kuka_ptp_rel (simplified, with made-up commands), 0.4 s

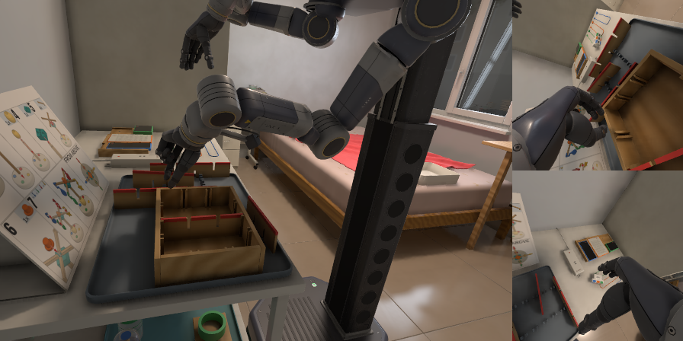R joints 36 100 -81 106 73 -111 123, 466 -173 1128, 2 12 -99, 55 -83 -9, 96, tips 15 -12 123, 21 106 124, 4 106 125, -13 107 122, -28 104 102. L joints -37 32 56 83 18 -92 -111, 536 89 894, 41 -4 -91, -2 100 -5, 17, tips 15 -31 124, 23 -64 125, 6 -64 125, -10 -40 66, -21 -39 59. Torso joints 648. Base. Camera 545 689 1150, -30 -89 -35, -96 28 10

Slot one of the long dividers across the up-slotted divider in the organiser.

R: PTP_REL {A1 -0.01, A2 0.08, A3 0.11, A4 0.03, A5 0.10, A6 -0.10, A7 0.02}
L: PTP_REL {A1 1.50, A2 8.17, A3 -3.47, A4 -17.04, A5 -5.31, A6 11.30, A7 2.17}
L: GRIP(19.7)
